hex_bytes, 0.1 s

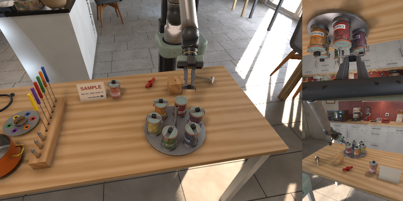R 159 505 617, -5 65 -76, 100 0 -6, 17. Base. Camera 667, -1 70 71, 100 2 0

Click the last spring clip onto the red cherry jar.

7ED79886E7E07667F8EE3800800800
